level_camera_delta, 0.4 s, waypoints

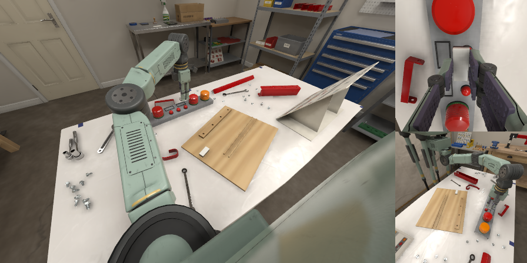R -76 404 634, 1 100 -1, 52 -2 -85, 21. Base. Head -29 48. Camera 507, 0 74 67, 100 0 0

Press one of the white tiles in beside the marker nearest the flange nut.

R475535524501499501479 B500500500 E500500
